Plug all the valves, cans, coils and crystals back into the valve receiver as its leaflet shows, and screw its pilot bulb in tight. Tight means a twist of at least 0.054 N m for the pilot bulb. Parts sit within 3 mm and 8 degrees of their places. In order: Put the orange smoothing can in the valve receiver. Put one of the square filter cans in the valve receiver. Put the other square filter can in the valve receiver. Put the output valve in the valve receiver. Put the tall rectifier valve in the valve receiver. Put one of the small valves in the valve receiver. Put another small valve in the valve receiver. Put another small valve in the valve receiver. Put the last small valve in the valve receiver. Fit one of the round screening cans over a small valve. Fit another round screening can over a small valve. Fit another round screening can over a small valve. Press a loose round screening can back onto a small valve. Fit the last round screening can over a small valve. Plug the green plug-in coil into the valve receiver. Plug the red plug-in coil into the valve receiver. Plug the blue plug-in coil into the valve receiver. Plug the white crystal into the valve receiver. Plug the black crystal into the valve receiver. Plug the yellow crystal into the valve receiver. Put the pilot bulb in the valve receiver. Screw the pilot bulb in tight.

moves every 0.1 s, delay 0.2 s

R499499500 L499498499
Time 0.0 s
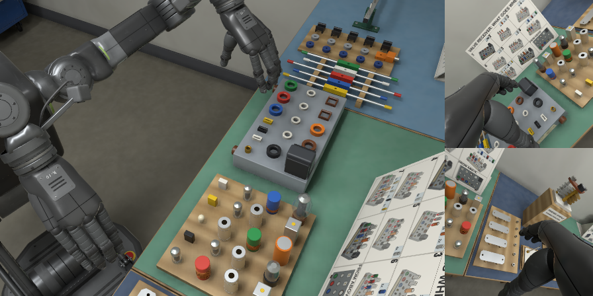C550 R450641328500600500572500431096t515488623i521606624m504606625r487607622l472604602e375607290 L511640418500600500428500570096t515512623i521394624m504394625r487393622l472396602e467641486

hold
Li501500500r500511501l500502501
Li502500500m501500500r500542494l502524507
Lm502500500r502564467l506554496
Li502500500r503552448l507562468
Lr502523454l504539454
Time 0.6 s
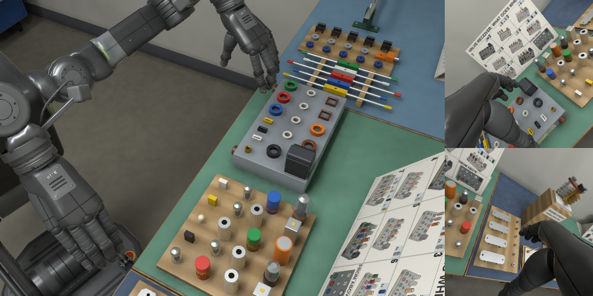C550 R450641328499600500572500431096t515488623i521606624m504606625r487607622l472604602e375607291 L511640418500600500428500570096t515512623i523395624m505394625r488436614l474422609e467641486

Lr501504475l502512462
hold
R498499499 Lr500500498
R497499498 L498499498r500500498l500500498 B500501501
R495499495500501500500 L498499493500501500500 B500502504
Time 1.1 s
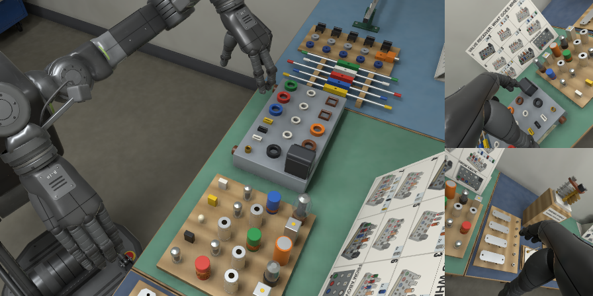C550 R450641328499600500572500431096t515488623i521606624m504606625r487607622l472604602e375607290 L511640418500600500428500570096t515512623i524395624m506394625r490460567l479461561e467641486

R492499491500502500500 L497499488500502500500r500500499 B500504507
R488499487500502500500 L496498482500502500500 B499507511
R485499483500503500500 L495498477500503500500 B499509514
R483499481500504500500 L494499473500504500500 B499511517
R481499478500505500500 L494499468499504500500 B499512519
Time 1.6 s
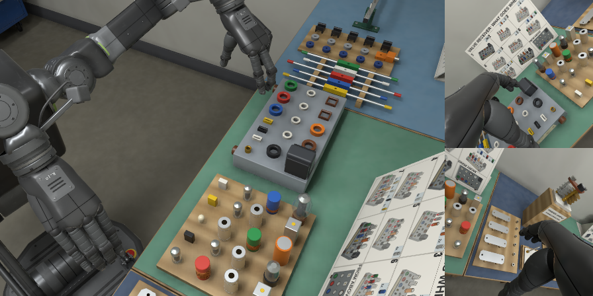C550 R450641328499600500572500431096t515488623i521606624m504606625r487607622l472604602e376607290 L511640418499600500428499570096t515512623i524395624m506394625r490460566l478461560e463632492

R479500475500505500500 L493499465499504499500 B498513521
R478499474500505500500 L493498463499505499500 B498513522
R477499474500504500500 L492498463499505500500 B498514522
R477499474500504500500 L492498463499505500500 B498514522
R478500475500505500500 L493499464500505500500 B498514522
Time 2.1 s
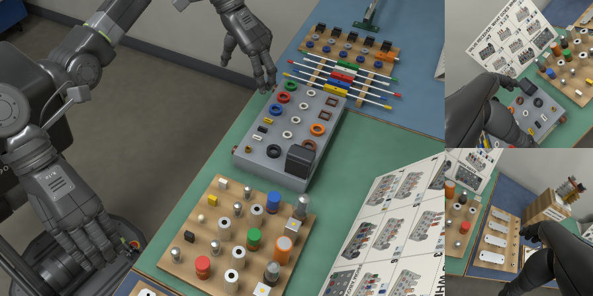C550 R450641328500600500572500431096t515488623i521606624m504606625r487607622l472604602e378609288 L511640417500600500428500570096t515512623i524395624m506394625r490460566l478461560e459617498

R480499477500505500500 L493499467500504500500 B499512521
R481499479500504500500 L493498470499504500500 B499511518
R484499481500503500500 L494498474499503500500 B499509515
R486499484500503500500 L495499478499503500500 B499508513
R490499489 L496499485 B499506510
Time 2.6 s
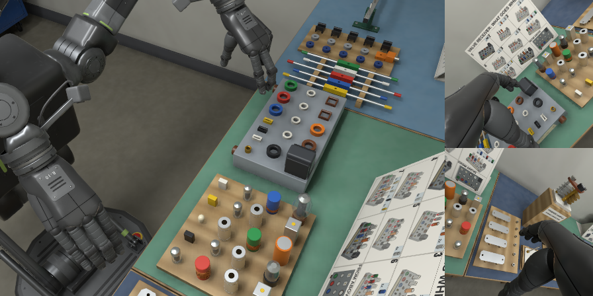C550 R449641327500600500572500430096t515488623i521606624m504606625r487607622l472604602e379612288 L511640417499600500428499570096t515512623i524395624m506394625r490460566l478461560e457606501

R494499493 L498499491500501499500 B500504505
L498498496
R498499498
hold
R498499500
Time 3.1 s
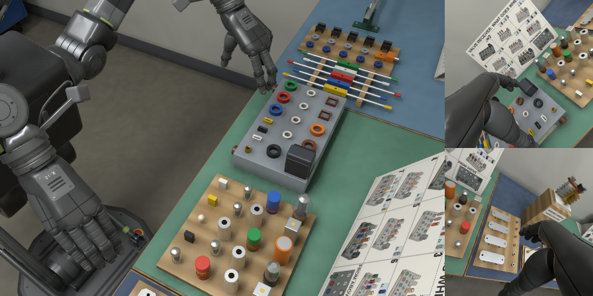C550 R450641327500600500572500431096t515488623i521606624m504606625r487607622l472604602e379613288 L511640417500600500428500570096t515512623i524395624m506394625r490460566l478461560e457604501

hold
hold
hold
hold
hold
R499500499 L499500499
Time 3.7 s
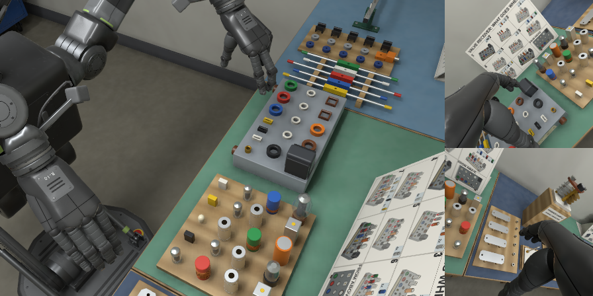C550 R449641327500600500572500431096t515488623i521606624m504606625r487607622l472604602e379613288 L511640417500600500428500570096t515512623i524395624m506394625r490460566l478461560e457604501

Re499497500 Le500495501
Re498494499 Le500490501
R498500500e496490500 Le499486502
Re496490499 Le500485502
Re496488500 Le500483502
Re496487500 L499500500e500481502
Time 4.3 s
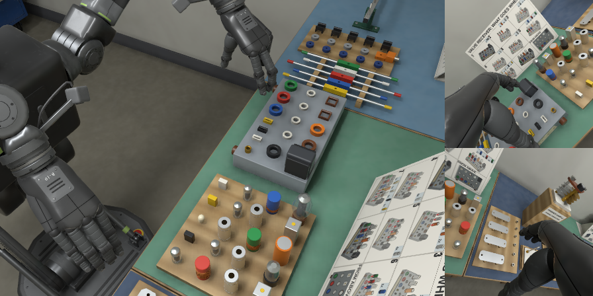C550 R449641327500600500572500431096t515488623i521606624m504606625r487607622l472604602e378610288 L511640417500600500428500570096t515512623i524395624m506394625r490460566l478461560e457599501

Re497487500 Le500481502
Re497487500 Le501481502
Re497486500 Le501480501
R499499499e497486500 L499499499e501480500
Re498488500 Le501481500
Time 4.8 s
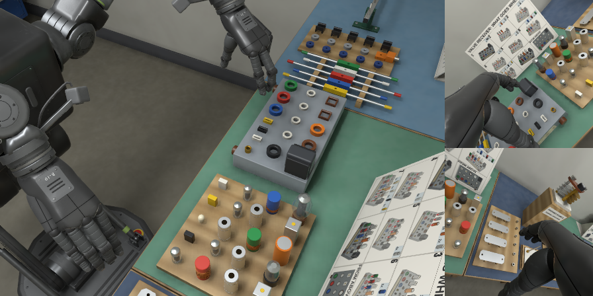C550 R449641327500600500572500431096t515488623i521606624m504606625r487607622l472604602e376603288 L511640417500600500428500570096t515512623i524395624m506394625r490460566l478461560e457590502

Re499489500 L499498500e501484500
R499499500e499491500 L498498500e501487501
R499498500e499493500 Le501490500
Re499495500 L499498499
hold
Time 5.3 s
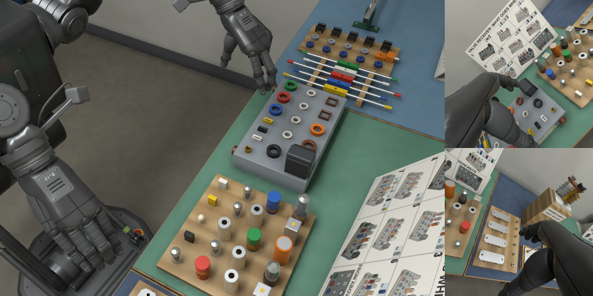C550 R449641327500600500572500431096t515488623i521606624m504606625r487607622l472604602e376598288 L511640417500600500428500570096t515512623i524395624m506394625r490460566l478461560e458582502

hold
hold
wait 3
L499498501
L501498504500499500500
L503497509499497500500
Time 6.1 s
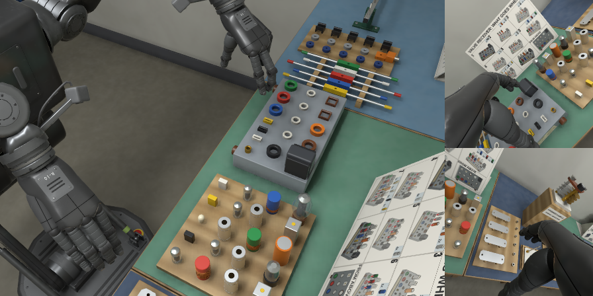C550 R449641327500600500572500431096t515488623i521606624m504606625r487607622l472604602e375597288 L511640417500600500428500570096t515512623i524395624m506394625r490460566l478461560e458582502

L506495514499495499500
L508494519498494499500
L509494523498493500500
L510496526497491500500
L511496529497490500500e491515518
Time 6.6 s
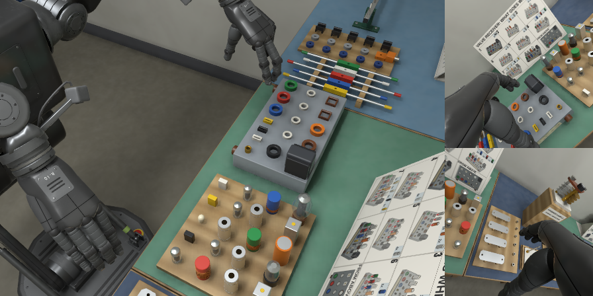C550 R449641327500600500572500431096t515488623i521606624m504606625r487607622l472604602e375597288 L515638424501600497423502564096t515512623i524395624m506394625r490460566l478461560e455586508

L511498531496489501500e491518520
L510500532496489502500
L510504531495489502500
L509508528495490503500e495534517
L508511524494491504500e498537514
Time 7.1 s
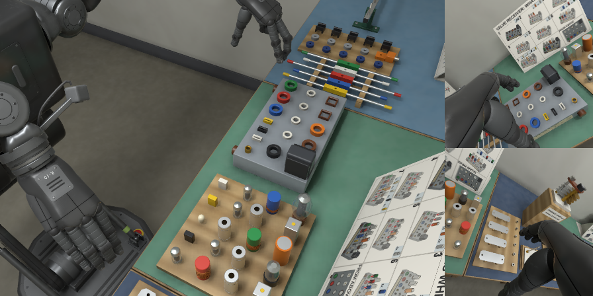C550 R449641327500600500572500431096t515488623i521606624m504606625r487607622l472604602e375597288 L520639439500599490413505549096t515512623i524395624m506394625r490460566l478461560e451596517

L507513518494492505500e502538510
L506515511495492505500e505538506
L505517503495494506500e511540500
L505518494496496506500e514540495
L505516486496498506500e519539490
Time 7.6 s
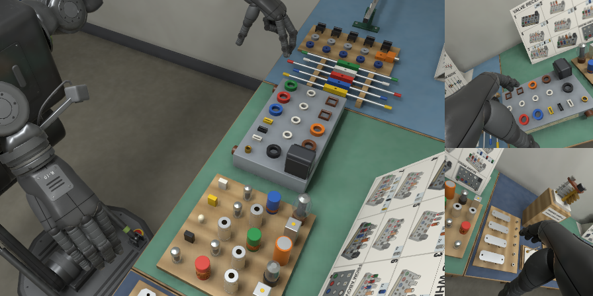C550 R449641327500600500572500431096t515488623i521606624m504606625r487607622l472604602e375597288 L524646447494598479407501536096t515512623i524395624m506394625r490460566l478461560e453615522

L504516479497499506500e522536485
L503510471498501505500e524529480
L502506465500503503500e527523475
L500501461501504502500e528517472
L499497459502504501500e528512469
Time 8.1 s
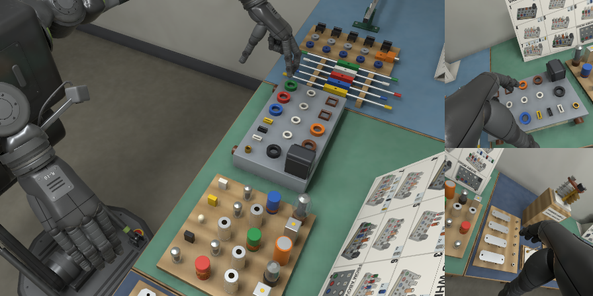C550 R449641327500600500572500431096t515488623i521606624m504606625r487607622l472604602e375597287 L526652436485596475407495536096t515512623i524395624m506394625r490460566l478461560e464631513

L499492458503504499500e528505466
L498488458505505498500e526499466
L496485460506505497500e524493466
L495482461506504496500e522489467
L494480465506503495500e518486469
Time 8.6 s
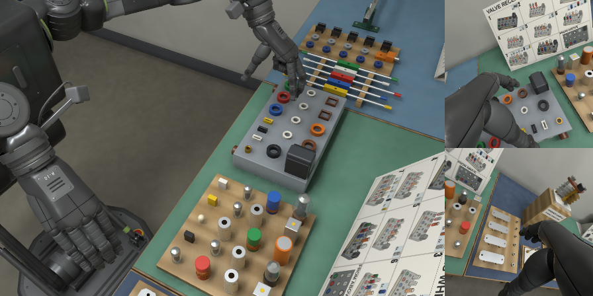C550 R449641327500600500572500431096t515488623i521606624m504606625r487607622l472604602e375597288 L526649416484597482410493542096t515512623i524395624m506394625r490460566l478461560e477633497

L494480469506503494500e515485472
L494478473506503494500e513483473
L494480477506502494500e511483476
L494480480505501494500e508483479
L494483484505501494500e506484482
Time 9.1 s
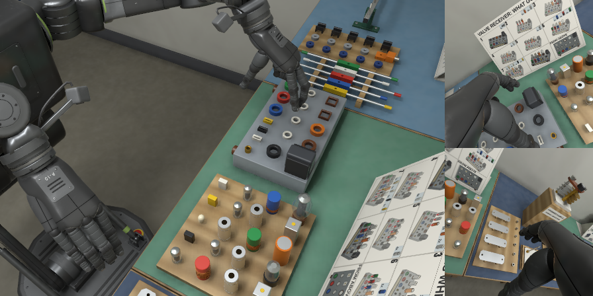C550 R449641327500600500572500431096t515488623i521606624m504606625r487607622l472604602e375597288 L524640402492599493411496546096t515512623i524395624m506394625r490460566l478461560e484626483

L495486487504501495500e504487486
L496490491503501496500e503490490
L497491494
L498495497501500499500
hold
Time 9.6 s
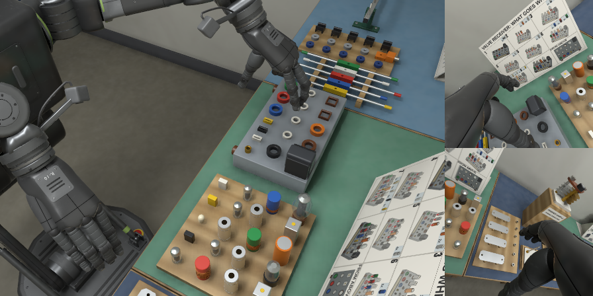C550 R449641327500600500572500431096t515488623i521606624m504606625r487607622l472604602e375598288 L523634396499600499412500547096t515512623i524395624m506394625r490460566l478461560e486620477

hold
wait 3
L497498500
hold
hold
hold
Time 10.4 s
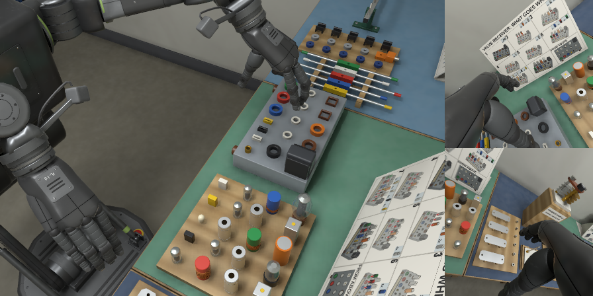C550 R449641327500600500572500431096t515488623i521606624m504606625r487607622l472604602e375597288 L522634396499600500412500547096t515512623i524395624m506394625r490460566l478461560e487619476

R497499497 L499500498t500498501i500505501m500502500
R495499494 L500502495t500493501i500511501m500508500
R492499489 L500506489t500489501i500514501m500512500
R490499485 L501509484t500488501i500512500m500512500
R487499480 L501512480t500488500i500511500m500512500
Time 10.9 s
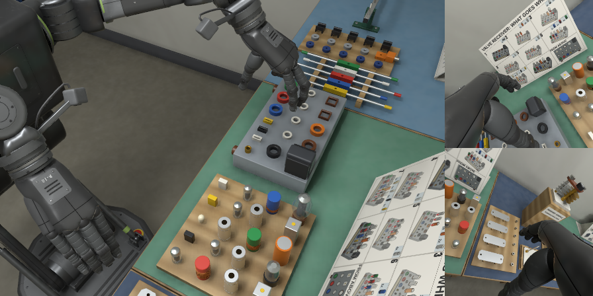C550 R448641325500600500572500431096t515488623i521606624m504606625r487607622l472604602e373598287 L523635394499600500412500547087t515506624i524405626m506401625r490460566l478461560e487620475

R485499476 L502513476t500488500i500504500m500512500
R483499473 L503516472t500495500i500504500m500505500
R482499471 L504518469t500495500i500503500m500505500
R480500469 L504521466t500496500i500502500m500502500
R479500467 L504521464t501484499i499507500m500508499r500500498l501500498
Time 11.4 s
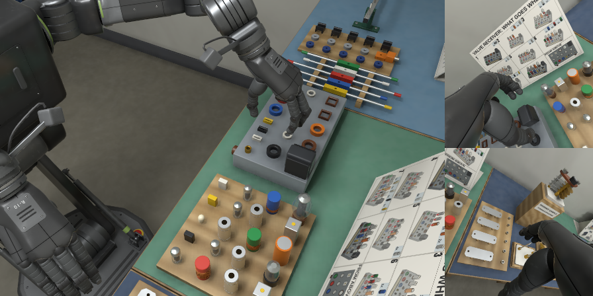C550 R441641313500600500572500431096t515488623i521606624m504606625r487607622l472604602e361602282 L525642382499600500412499547062t515492624i524416626m506415625r490460566l478461560e489622465

R478501465 L504524463500500499500t500498500i500501500m500502500r500499500l501500500
R478500465e463510497 L505524463t500490499i500506499m500506499r500500499l500500499
R478499466 L505523464t499506500i500498499m501497500r500500501l500500501
R478497467 L505522466i500498500
R479498468 L505522468
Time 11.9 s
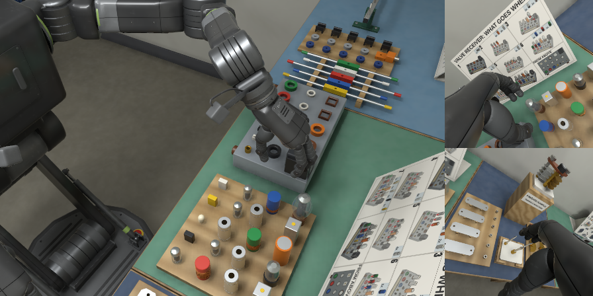C550 R431641296500600500572500431096t515488623i521606624m504606625r487607622l472604602e343608280 L527654364499600501412499547046t515482624i524421625m506421625r490460565l479461559e490627449

R481499469 L505521470e495505471
R483499472 L505519473e495503473
R484498475 L504515476
R486499480 L503514479
R489498484 L503510482
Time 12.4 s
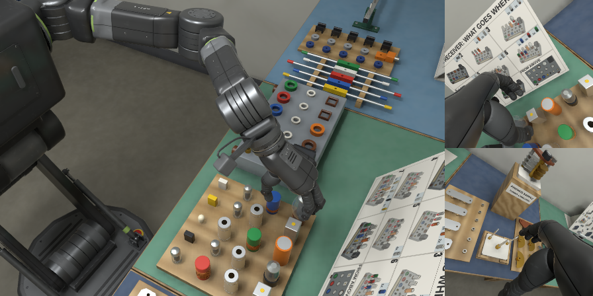C550 R422641281500600500572500431096t515488623i521606624m504606625r487607622l472604602e330613280 L530665349499600501412499547055t515488624i524418625m507417625r490460566l479461560e488629435

R493498489 L502508487
R495499493 L501505492
R498498498
hold
hold
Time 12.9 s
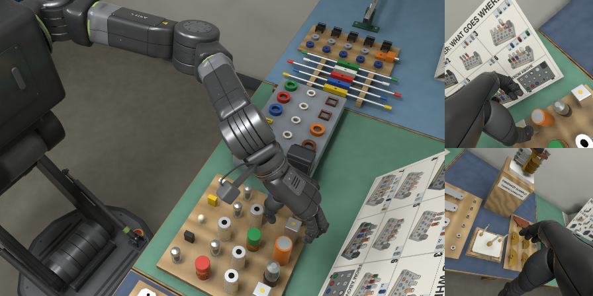C550 R419641275500600500572500431096t515488623i521606624m504606625r487607622l472604602e326615281 L531668342500600500412500547056t515488624i524418625m507417625r490460566l479461560e486631428

hold
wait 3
R499498503 L500499502
L501499502
hold
hold
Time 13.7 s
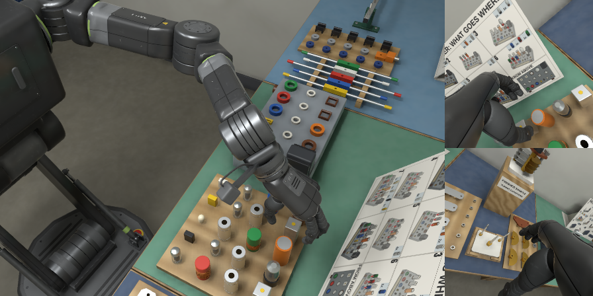C550 R419641275500600500572500431096t515488623i521606624m504606625r487607622l472604602e326615281 L531668342500600500412500547056t515488624i524418625m507417625r490460566l479461560e486631429

hold
L498502501
L498507501
L497513500
L498516500
L497519500
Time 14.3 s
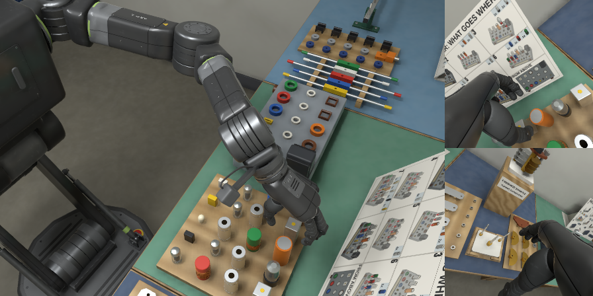C550 R419641275500600500572500431096t515488623i521606624m504606625r487607622l472604602e326615281 L531671342500600500412500547056t515488624i524418625m507417625r490460566l479461560e486632429

L496521501
L497522501
L498520501
L499520501
L500517501
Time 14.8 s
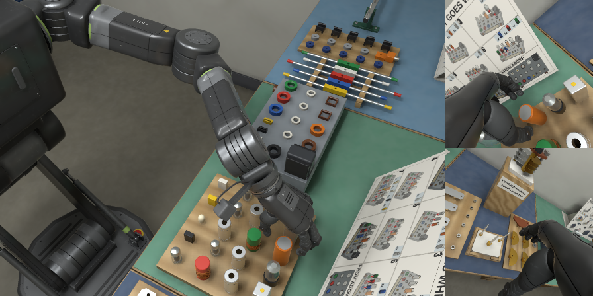C550 R419641275500600500572500431096t515488623i521606624m504606625r487607622l472604602e326615281 L529682342500600500412500547056t515488624i524418625m507417625r490460566l479461560e485638429

L500514501
L500510502
L499506502
hold
hold
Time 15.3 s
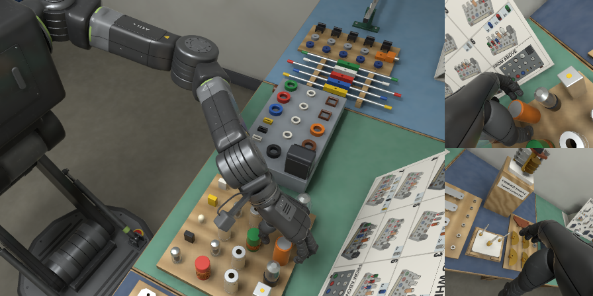C550 R419641275500600500572500431096t515488623i521606624m504606625r487607622l472604602e326615281 L529689342500600500412500547056t515488624i524418625m507417625r490460566l479461560e485641429

hold
Lt500494500i500505500m500505500
hold
Li500505500
Lt500496500i500505500m500504500
Lt500497500i500505500m500504500
Lt500497500i500505500m500504500
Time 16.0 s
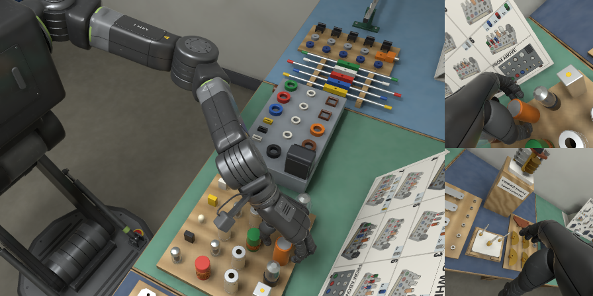C550 R419641275500600500572500431096t515488623i521606624m504606625r487607622l472604602e326615281 L529689342500600500412500547045t515483624i524423625m507422625r490460566l479461560e485641429

Lt500497500i500505500m500504500
Lt500496500i500505500m500504500
Li500505500m500504500
Lt500496500i500505500m500504500
Lt500496500i500506500m500504500
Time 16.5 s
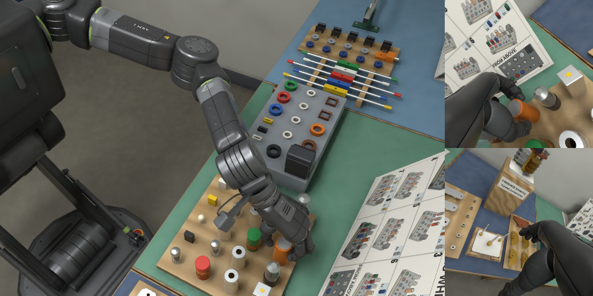C550 R419641275500600500572500431096t515488623i521606624m504606625r487607622l472604602e326615281 L529689342500600500412500547033t515478624i524431626m507429625r490460566l479461560e485641429

Lt500496500i500501500m500504500
Li500503499m500501500
Lt501488497i499506498m499504498r500500498l500500498
Lt502480494i499511497m499508497r500500497l501500497
Lt502477493i498512496m499510496
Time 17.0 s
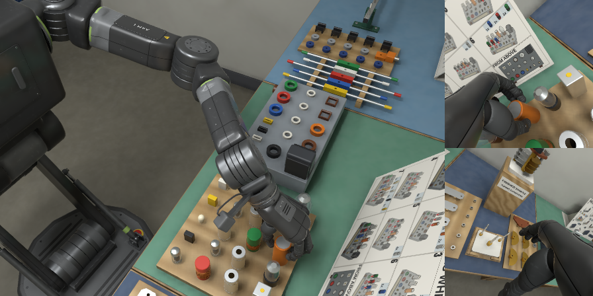C550 R419641275500600500572500431096t515488623i521606624m504606625r487607622l472604602e326615281 L529689342500600500412500547028t515475625i524434625m507431625r490460566l479461559e485641429

Li498513496m500511496r500500497l501499497
L500498501m500512496r500500497
L500496501i498512497l500500498
L500493501r500500497l500500498e501494500
L500488502e501492501
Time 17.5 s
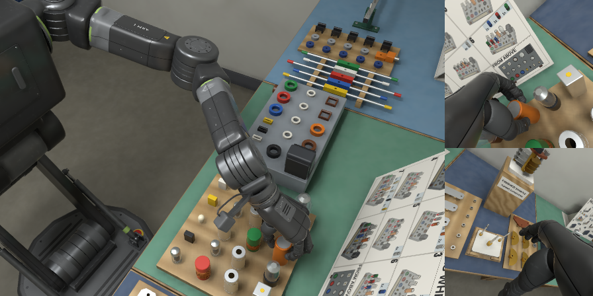C550 R419641275500600500572500431096t515488623i521606624m504606625r487607622l472604602e326615281 L529688342500600500412500547025t515474624i524436625m506432625r490460561l479460555e485641429

L500485502t502478493m500511496r500499497l500499498e501491501
L499481502
L499478502
L499475502r500499498l500499498
L500472502
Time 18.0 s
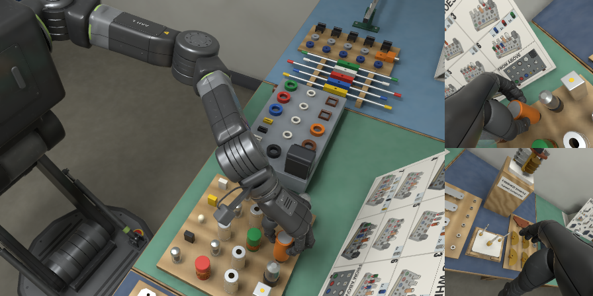C550 R419641275500600500572500431096t515488623i521606624m504606625r487607622l472604602e326614281 L529681342500600500412500547025t515474624i524436626m506432625r490459558l479459553e485637429

L500468502
L501465503r499498499
L501462505
L503462509
L507466518e504483512
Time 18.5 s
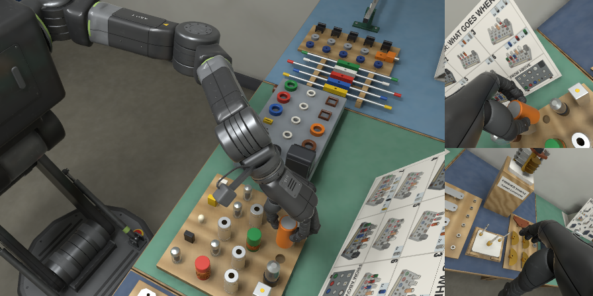C550 R419641275500600500572500431096t515488623i521606624m504606625r487607622l472604602e326614281 L530666342500600500412500547025t515474624i524436626m506432625r490457556l478458551e486630429

R500498502 L510475528e506488522
L512486537e507495530
L513493540e506500534
L514498541
L514499541
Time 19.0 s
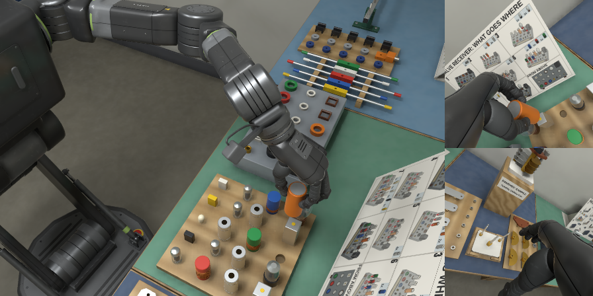C550 R419641276500600500572500431096t515488623i521606624m504606625r487607622l472604602e326614281 L534656356500600500412500547025t515474624i524436626m506432625r490457556l478458551e489626440

L515499541
L515498541
L515499542
L515499542
L515499541e498500530
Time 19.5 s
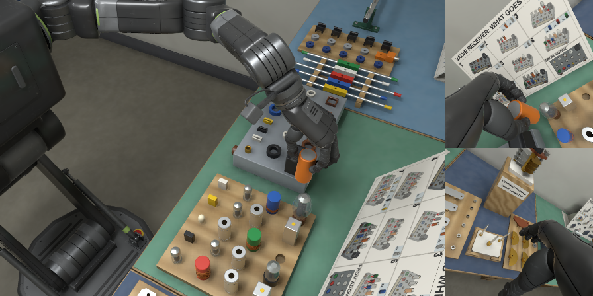C550 R419641276500600500572500431096t515488623i521606624m504606625r487607622l472604602e326614281 L542656375500600500412500547025t515474624i524436626m506432625r490457556l478458551e490628456

L515499541e497499530
L513499541e495500530
L512498541e494501529
L512497540e494500526
L513499540e494501524
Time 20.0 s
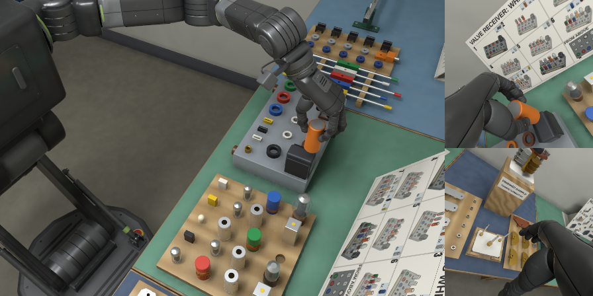C550 R419640276500600500572500431096t515488623i521606624m504606625r487607622l472604602e326614281 L549656395500600500412500547025t515474624i524436626m506432625r490457556l478458551e488628471

L514498540e493500523
L514499540
L514500539
L512502536
L510508529
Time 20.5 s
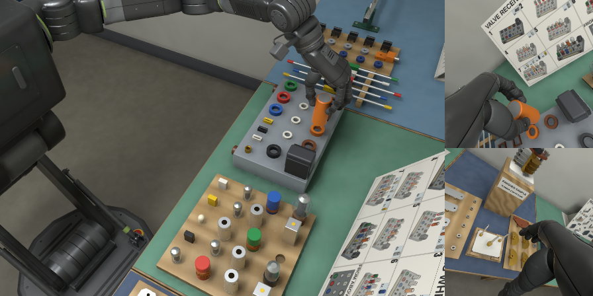C550 R419641276500600500572500431096t515488623i521606624m504606625r487607622l472604602e326615281 L556656414500600500412500547025t515474624i524436625m506432625r490457556l478458551e485628482

L507514522
L504520513
L501521507
L499520502
L498516501
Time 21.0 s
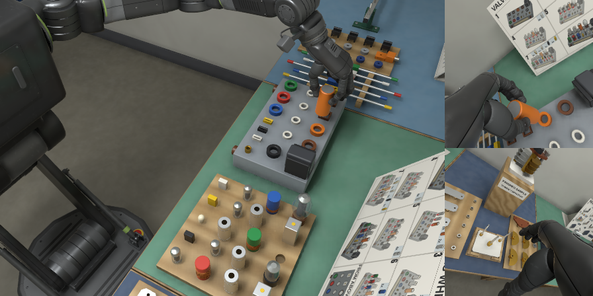C550 R419641276500600500572500431096t515488623i521606624m504606625r487607622l472604602e326615281 L559664424500600500412500547025t515474624i524436625m506432625r490457556l478458551e483631487

L498512500
L499509500
L499505500
R499499500
L499499500499500500500t501479493
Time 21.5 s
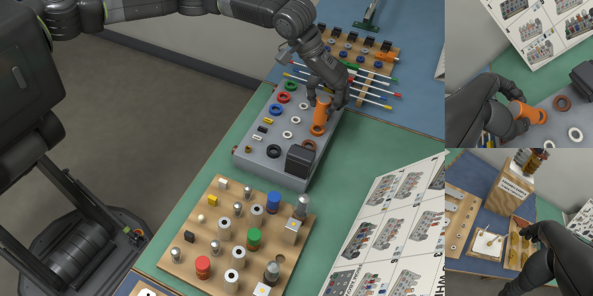C550 R419641276500600500572500431096t515488623i521606624m504606625r487607622l472604602e326615281 L559670424500600500412500547025t515474624i524436625m506432625r490457556l478458551e482633488

hold
hold
L499499500
L500501499
L500502498
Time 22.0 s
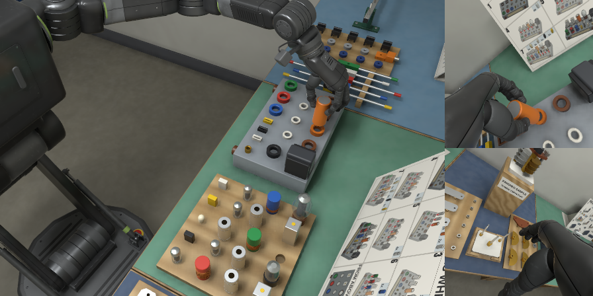C550 R419641276500600500572500431096t515488623i521606624m504606625r487607622l472604602e326615281 L559670424500600499412500547025t514474624i524436625m506432625r490457556l478458551e482633488

L500503498
L499504499
L499504500
L499503500
L500502500
